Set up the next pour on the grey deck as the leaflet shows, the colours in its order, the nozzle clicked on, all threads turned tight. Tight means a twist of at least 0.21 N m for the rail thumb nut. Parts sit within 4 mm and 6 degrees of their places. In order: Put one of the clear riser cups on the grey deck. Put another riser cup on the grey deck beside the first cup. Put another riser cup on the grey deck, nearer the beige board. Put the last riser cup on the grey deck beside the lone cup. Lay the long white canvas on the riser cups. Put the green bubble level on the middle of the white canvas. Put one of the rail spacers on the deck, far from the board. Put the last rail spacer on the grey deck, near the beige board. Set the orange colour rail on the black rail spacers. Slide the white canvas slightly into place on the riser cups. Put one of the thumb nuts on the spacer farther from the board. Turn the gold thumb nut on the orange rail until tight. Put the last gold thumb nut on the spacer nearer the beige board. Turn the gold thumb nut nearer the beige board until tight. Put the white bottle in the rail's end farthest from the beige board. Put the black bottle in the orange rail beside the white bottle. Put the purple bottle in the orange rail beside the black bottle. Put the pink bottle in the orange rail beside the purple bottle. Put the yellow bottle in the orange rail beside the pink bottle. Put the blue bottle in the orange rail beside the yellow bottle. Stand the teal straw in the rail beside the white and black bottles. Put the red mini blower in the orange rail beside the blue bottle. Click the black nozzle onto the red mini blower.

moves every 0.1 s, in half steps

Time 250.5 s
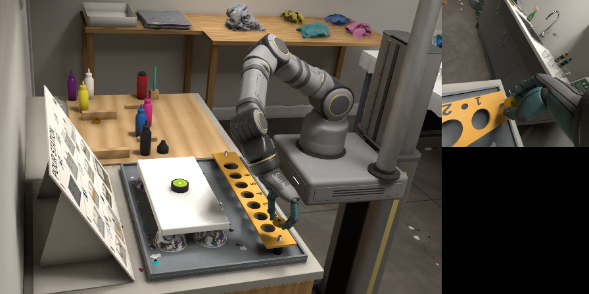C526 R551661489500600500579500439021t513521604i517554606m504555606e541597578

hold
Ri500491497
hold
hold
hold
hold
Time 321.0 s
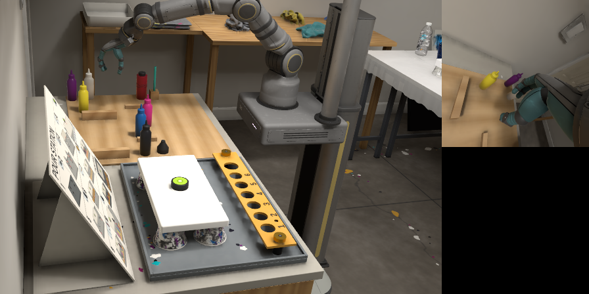C526 R423646665501600500405501532045t513510604i518568605m503568605e527583664

R386500597501488502500
R386500597499488503500
R399512587499490503500
R421528568498492501500
R450536543
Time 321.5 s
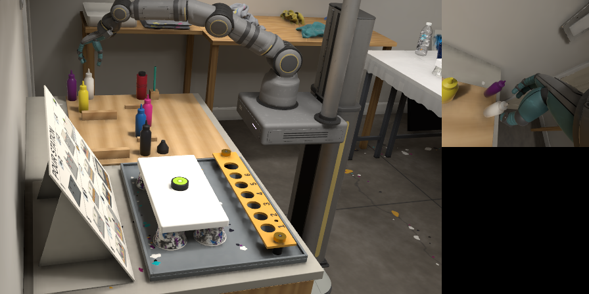C526 R404648682501600500403501526045t513510604i518568605m503568605e509601677

R474528521
hold
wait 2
R500500500
hold
hold
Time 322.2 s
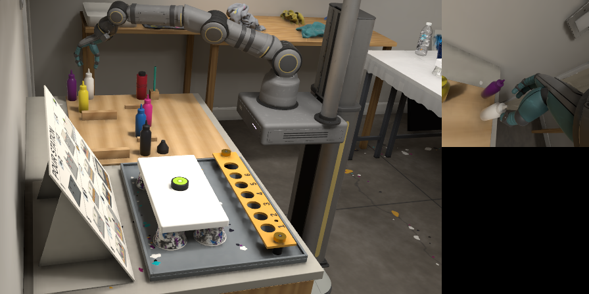C526 R401651684500600500403501525045t513510604i518568605m503568605e506608680

R504514500500498500500
R507530502
R507548502
R505560502
R503564501
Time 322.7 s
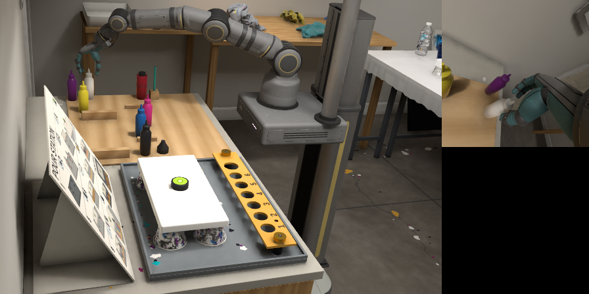C526 R402658684500600500403500524045t513510604i518568605m503568605e507606679

R501560502
R500542500
R500524500
hold
hold
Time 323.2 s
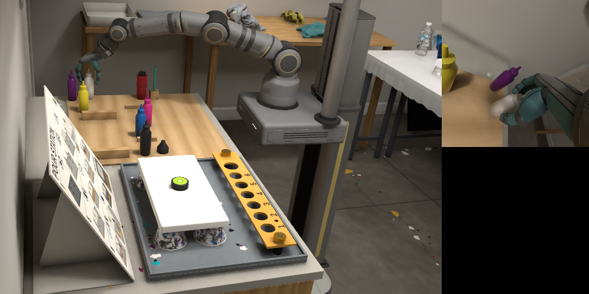C526 R402665684501600500403501524045t513510604i518568605m503568605e506608679

hold
Rt500503500i500497500m500497500
Rt500506500i500495500m500495500
Rt500505500i500495500m500495500
Rt500504500i500495500m500495500
Rt500504500i500495500m500495500
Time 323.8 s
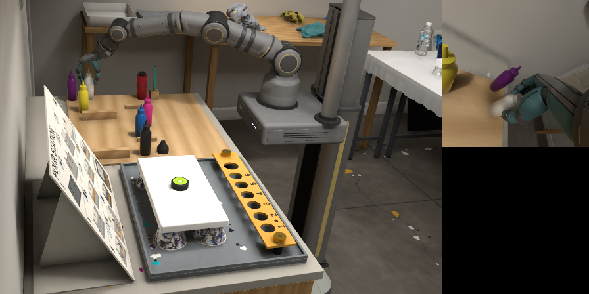C526 R402665684501600500403501524034t513516604i517562605m503562605e506608679

Rt500504500i500495500m500495500
Rt500504500i500496500m500495500
Rt500501500i501500500m500495500
Ri500499500m500499500
Rt500509499i500494499m500498499
Rt501517496i499489498m501496498
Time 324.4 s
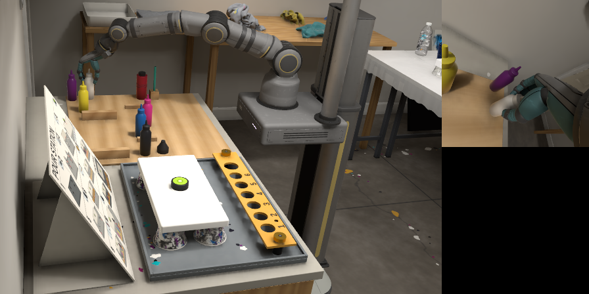C526 R402665684501600500403501524028t513518605i518558605m503557606e506608679

Rt502521494i499487496m501493497
R502494499
R507470495501498502500t502521494i500486496m500491497
R515444483501494502500
R536432456501486502500
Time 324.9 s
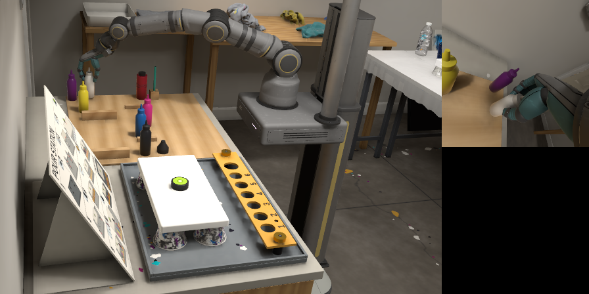C526 R403662683500600500403500524025t513520604i518557605m503557605e507605678

R559434427500478500500
R578442405499472498500
R589450394499468498500
R591454389499466498500
R593456388499466498500
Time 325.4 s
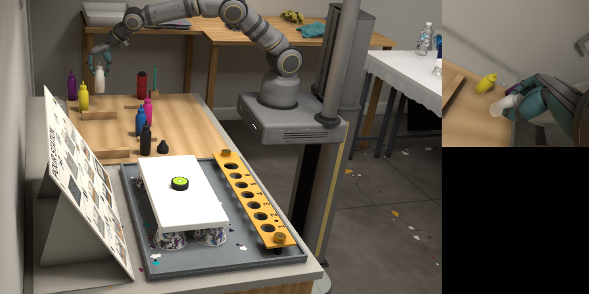C526 R417651666500600500400500506025t513520605i519557605m503556605e519587673

R593456388500466500500
R593456388499466498500
R591458389499468498500
R591458389499468498500
R591458389499468498500
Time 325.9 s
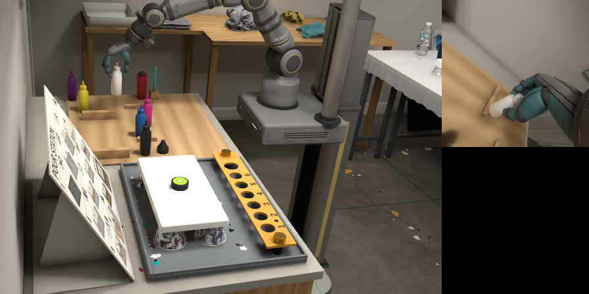C526 R434643644500600500401500484025t513520605i519557605m503556605e533576671

R591456389500466500500
R590456389500466500500
R590456389500466500500
R590456389499466498500
R588460392499468498500
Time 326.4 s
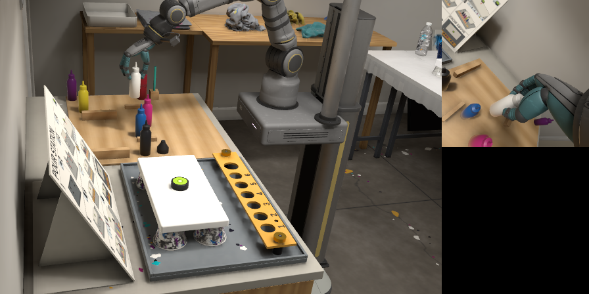C526 R452635623499600500407499462025t513520605i519557605m503556605e544571671

R579482406499472498500
R562504424500476500500
R539516452
R520512475
hold
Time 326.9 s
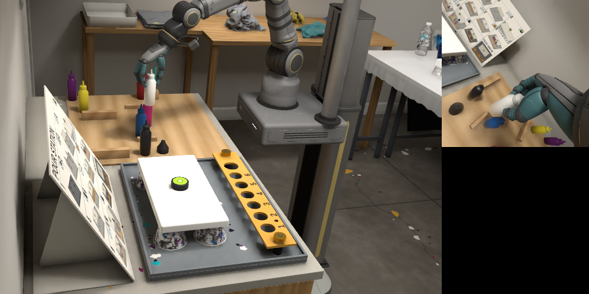C526 R464634608499600500414500449025t513520605i519557605m503556605e547570670

hold
hold
hold
B499504500
B496514500
B492530499
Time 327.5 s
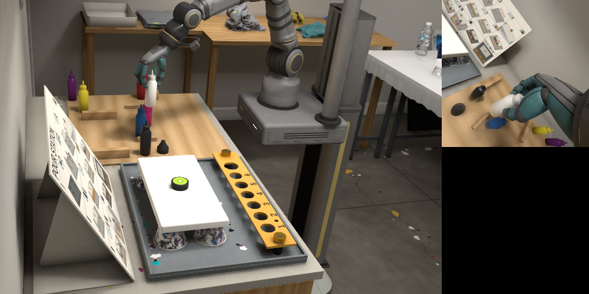C526 R465634607500600500414500449025t513520605i519557605m503556605e548570668

B489545499
B486555499
B485558499
B485557499
B487550500
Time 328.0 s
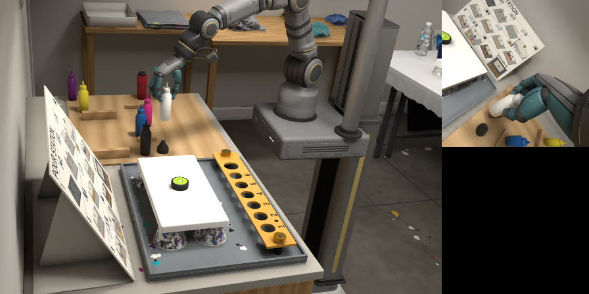C526 R478634584500600500414500449025t513520605i519557605m503556605e561570645

B490538500
B495522500
hold
hold
hold
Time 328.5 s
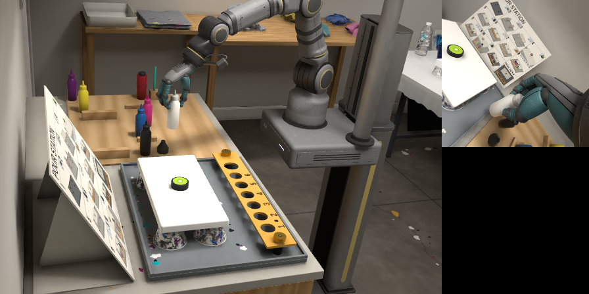C526 R483634575500600500414500449025t513520605i519557605m503556605e566570636

hold
hold
hold
Rt503521493m501493498
hold
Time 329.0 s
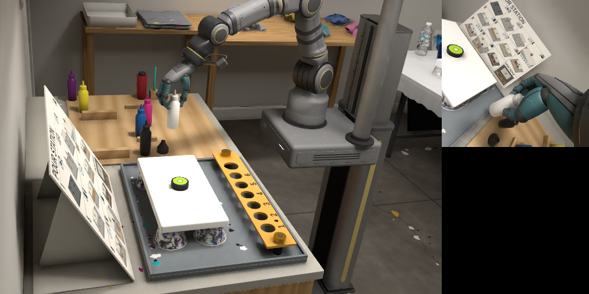C526 R483634574500600500414500449025t513520604i519557605m504557605e566570635

hold
R525504471500490500500
R551510439500482500500
R577516407500472500500
R589520394500468500500
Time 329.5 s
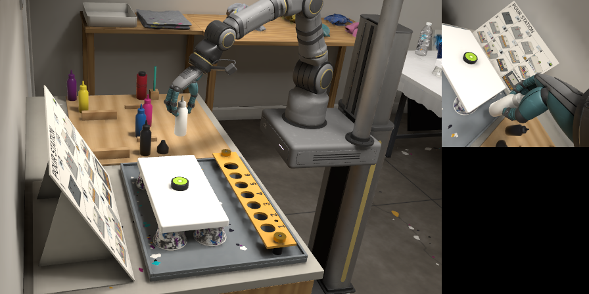C526 R491636565500600500419500442025t514520604i519558605m504557606e567570634

R593522388500466500500
R594522385500464500500
R596522385499464498500
R596522385499464498500
R596522385499464498500
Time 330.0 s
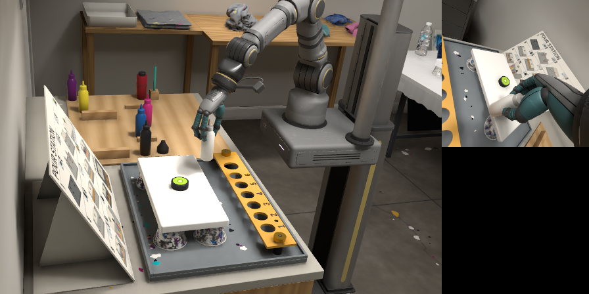C526 R509640543500600500435500424025t514520604i519558605m504557606e568573628

R597522386498464501500
R599522386498464501500
R597522386498466501500
R596522385499466498500
R596522385499466498500
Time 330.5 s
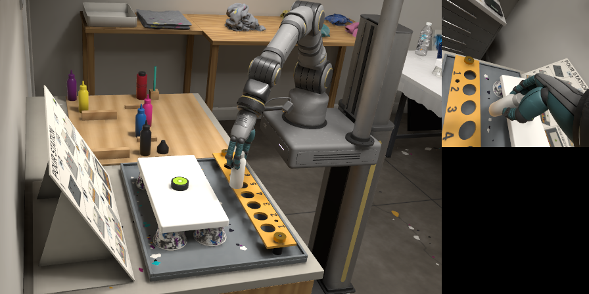C526 R528645520500600500454500411025t514520604i519558605m504557606e567579617

R596522385499464498500
R594524390498464501500
R581530406498470501500
R563536426498478501500
R538530455497486499500
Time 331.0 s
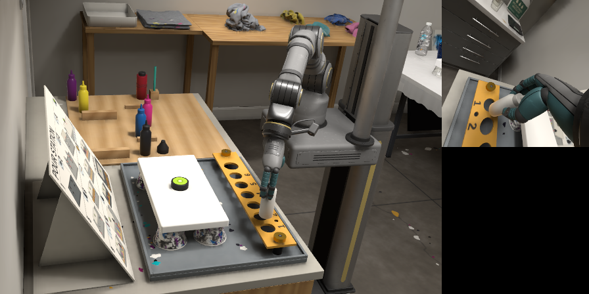C526 R545651501500600501473500404025t514520604i519558605m504557606e567592603

R519518477
hold
hold
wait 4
R499496503
hold
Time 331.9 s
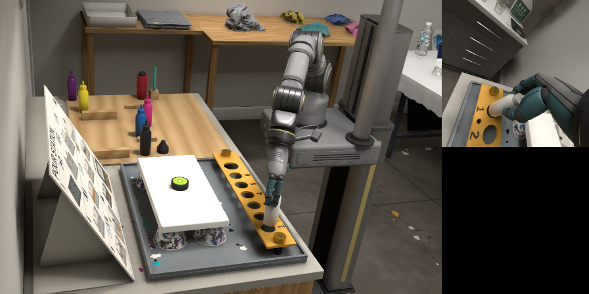C526 R546652499500600500475500403025t514520604i519558605m504557606e567595601

hold
hold
R496502501499500503500
R494506502497500503500
R494510502
R496512501
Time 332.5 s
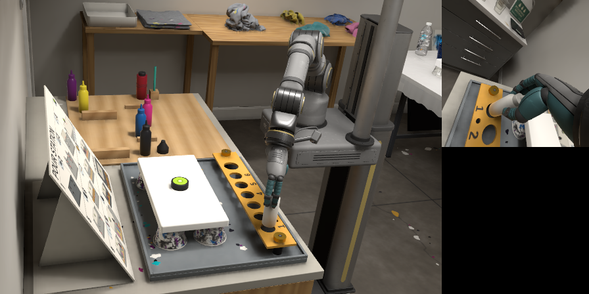C526 R546653499499600499476498403025t514520604i519558605m504557606e568595601

R496516501
R498520501
R499526503
R499532503
R499538503
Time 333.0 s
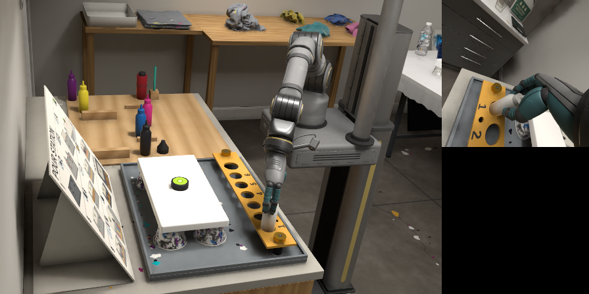C526 R545658499499600498476498403025t514520604i519558605m504557606e567595601

R499540503
R499534503
R501522502
hold
hold
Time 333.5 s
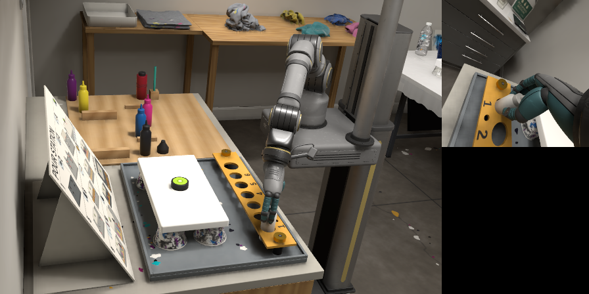C526 R546664499499600498476498403025t514520604i519558605m504557606e567597600

R498500501t501520495i498486496m500492497
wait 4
Rt501516496i500490497m500494498
Rt500506499i500496499m500498499
Rt500499500i500501500m500501500
Rt500499500i500501500m500501500
Rt500498500i500502500m500502500
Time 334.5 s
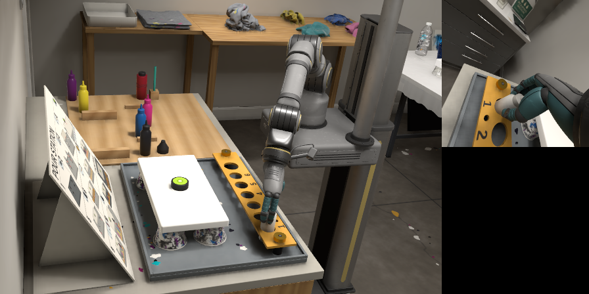C526 R545664499499600498475498403029t514518605i518559605m503558606e567597600

Rt500498500i500502500m500502500
Rt500495500i500505500m500506500
Rt500493500i500509500m500509500
Rt499494500i500507500
Rt499497500
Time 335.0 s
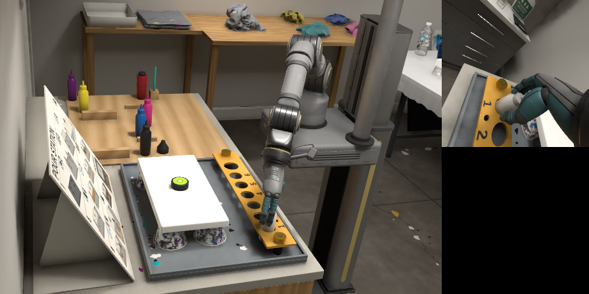C526 R545664499499600498476498403044t513511605i518567606m503567606e567597600

hold
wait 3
R499492503
R499466503
R495434509500502500500
R475412529500508500500
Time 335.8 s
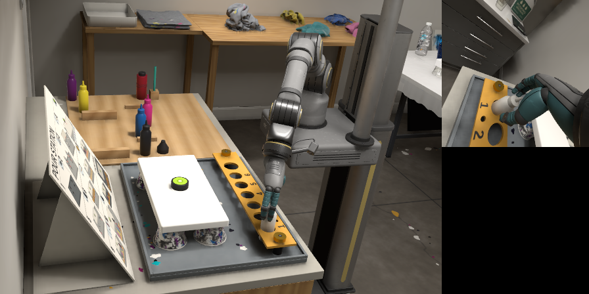C526 R545658499499600498475498403046t513510605i518568605m503568606e567596600

R451412556500516500500
R426434585500524500500
R409460602500528500500
R399482615502532499500
R394492619502532499500
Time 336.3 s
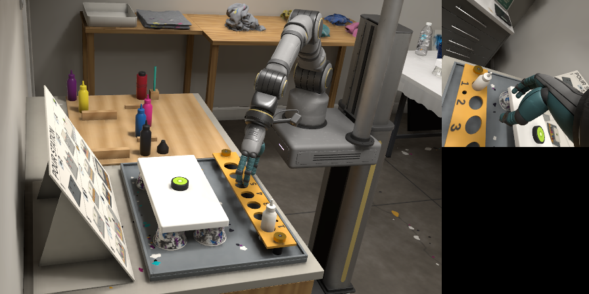C526 R530648515499600498460498409046t513510605i518568605m503568606e566584611

R395496621502534499500
R394496619502534499500
R396496618502534499500
R396496618501534497500
R395496621501534497500
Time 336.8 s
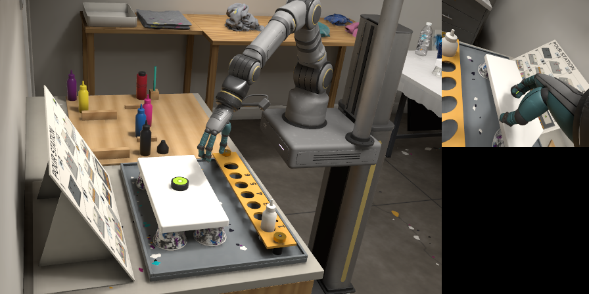C526 R510648538499600499440499420046t513510605i518568605m503568606e565576623

R395496621502534499500
R395496621502534499500
R396496618502534499500
R394496619500534500500
R394496619500534500500
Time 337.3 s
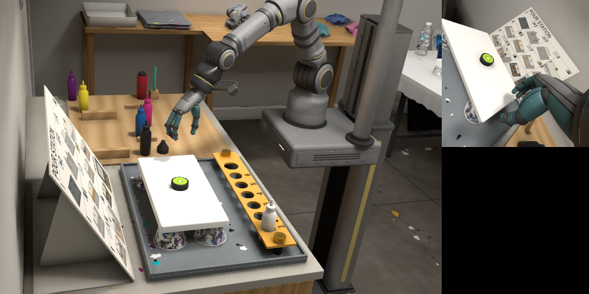C526 R490647561499600500424499436046t513510605i518568605m503568606e563573630

R395496621500534500500
R395496621502534499500
R396498618502532499500
R399500615502532499500
R415516596500526500500
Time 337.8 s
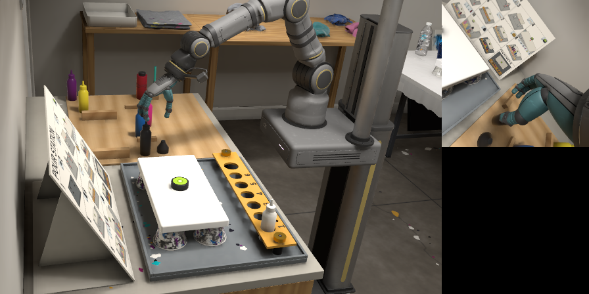C526 R470647584500600500411500454046t513510605i518568605m503568606e557574634

R438532572500520500500
R463532543500512500500
hold
R493508509
hold
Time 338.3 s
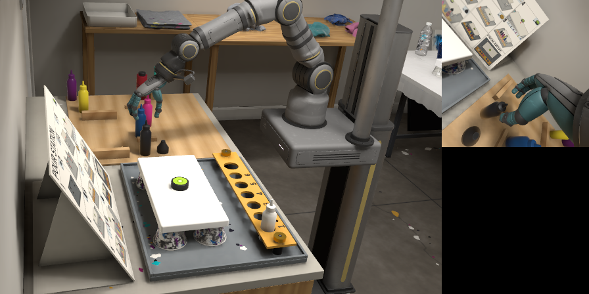C526 R464651591500600500408500460046t513510605i518568605m503568606e553577635

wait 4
R500500500
R502500499
hold
hold
hold
R498518501
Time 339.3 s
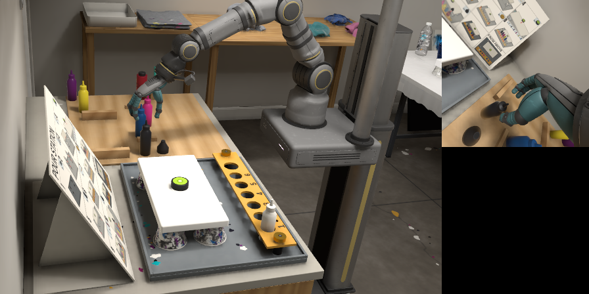C526 R464651591500600500408500460046t513510605i518568605m503568606e553577635

R498536501
R500556500
R501562502
R501560502
R501554502
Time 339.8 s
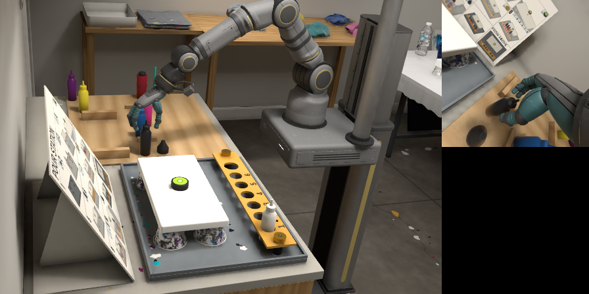C526 R464661590500600500408500460046t513510605i518568605m503568606e550579633

R499536503
R501520502
hold
hold
hold
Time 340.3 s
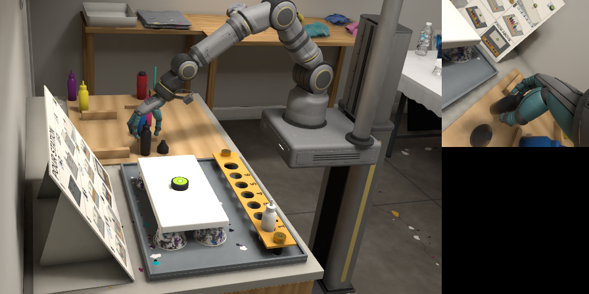C526 R464665591500600500408500460046t513510605i518568605m503568606e549580633

hold
Rt500506500i500495500m500494500
hold
R498500501t500506500i500495500m500494500
Rt500505500i500495500m500494500
Rt500505500i500494500m500494500
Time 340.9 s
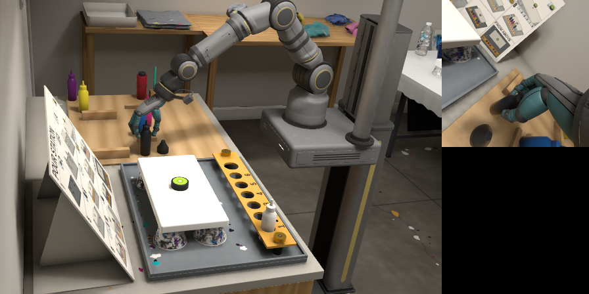C526 R464665590500600500408500460031t513517605i518561606m503560606e549580632

Rt500505500i500494500m500494500
Rt500501500i500494500m500499500
Rt500505499i500497499m500498499
Rt501514497i500493498m500496498
Rt502522493i499489496m500493497
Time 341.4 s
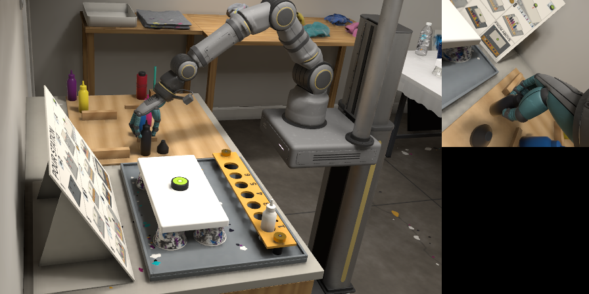C526 R464665590500600500408500460026t513519605i518558605m503557605e549580632

R501484502t502522493i499488496
R501456502t502522493i499486496m501492497
R505420496t501521494m501491497
R512390487498498501500
R531384469498496501500
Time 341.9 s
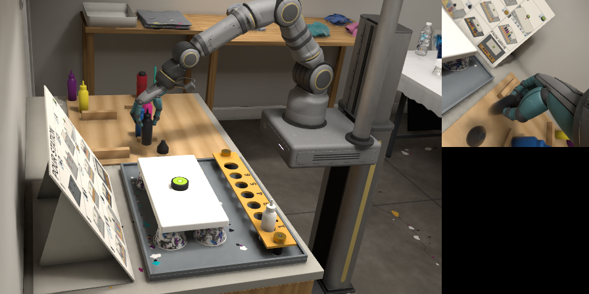C526 R465654589500600500408500460025t513520605i517558605m503557605e552578634

R554398446500492500500
R576428425500490500500
R591456408500488500500
R598478401500486500500
R601488396500484500500
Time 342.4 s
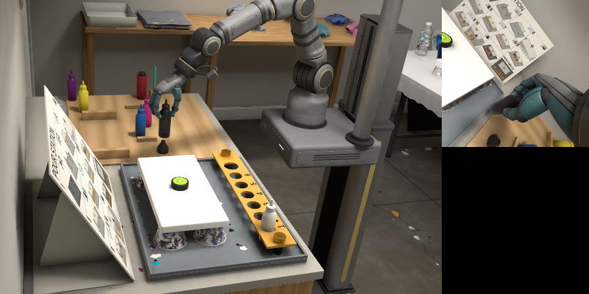C526 R480642574499600500412499453025t513520605i517558605m503557605e562572633

R603494395499484498500
R601494396499486498500
R601494398499486498500
R601494398500486500500
R603494395500484500500
